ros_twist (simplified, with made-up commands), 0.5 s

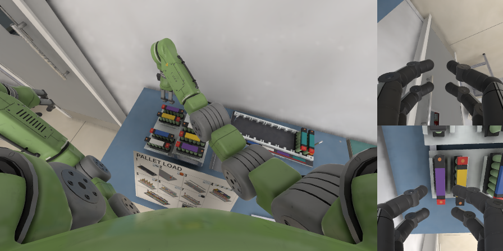R 586 90 210, 0 -1 -100, -95 31 -1, 33, tips 19 -24 147, 18 25 146, -18 24 147, -18 -25 146. L 399 521 382, 38 32 -87, -65 76 0, 17, tips 18 16 146, 18 -17 147, -18 -17 146, -18 16 146. Base. Head 0 62. Camera 97 4 819, 47 0 -88, 0 -100 0

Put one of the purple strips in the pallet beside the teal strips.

right_twist: {linear: {x: 0.001, y: -0.001, z: -0.001}, angular: {x: 0.00, y: 0.00, z: 0.00}}
right_gripper: {position: 0.033}
right_thumb: {thumb_x: 0.000, thumb_y: 0.000, thumb_z: 0.000}
right_index: {index_x: 0.000, index_y: 0.000, index_z: 0.000}
right_middle: {middle_x: 0.000, middle_y: 0.000, middle_z: 0.000}
right_ring: {ring_x: 0.000, ring_y: 0.000, ring_z: 0.000}
left_twist: {linear: {x: 0.001, y: -0.001, z: 0.000}, angular: {x: 0.00, y: 0.00, z: 0.00}}
left_gripper: {position: 0.017}
left_thumb: {thumb_x: 0.000, thumb_y: 0.000, thumb_z: 0.000}
left_index: {index_x: 0.000, index_y: 0.000, index_z: 0.000}
left_middle: {middle_x: 0.000, middle_y: 0.000, middle_z: 0.000}
left_ring: {ring_x: 0.000, ring_y: 0.000, ring_z: 0.000}
cmd_vel: {linear: {x: 0.001, y: -0.001}, angular: {z: 0.025}}
head: {pan: 0.00, tilt: 0.00}
